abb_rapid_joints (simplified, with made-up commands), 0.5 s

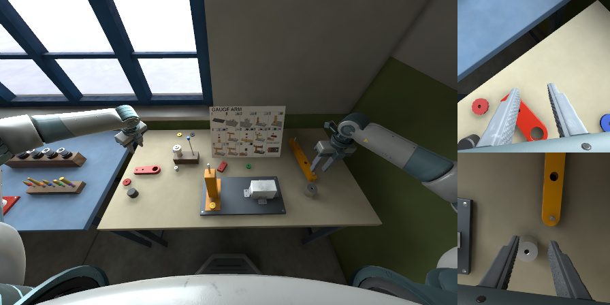R joints 47 62 -53 108 -109 93 38, 532 -420 141, 0 0 -100, 2 -100 0, 46. L joints 84 54 -106 92 61 -76 -71, 664 485 139, 20 36 -91, 88 -47 0, 44. Torso joints 824. Base. Head 0 50. Camera 132 0 737, 64 0 -77, 0 -100 0
T_ROB_R: MoveAbsJ [47.0,62.1,-53.1,107.7,-108.7,93.3,37.7], v10, fine, tool0;
T_ROB_R: g_MoveTo 45.6;
T_ROB_L: MoveAbsJ [84.3,53.9,-105.9,92.3,60.6,-75.8,-71.0], v10, fine, tool0;
T_ROB_L: g_MoveTo 44.1;
Set_torso [824.3];
Set_base [0.0,0.0,0.0];
Set_head [0.0,49.9];

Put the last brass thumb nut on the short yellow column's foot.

T_ROB_R: MoveAbsJ [47.1,62.3,-53.0,107.9,-108.5,93.4,37.8], v10, fine, tool0;
T_ROB_L: MoveAbsJ [79.5,47.0,-106.6,74.4,63.3,-71.7,-68.1], v150, fine, tool0;
Set_torso [822.0];
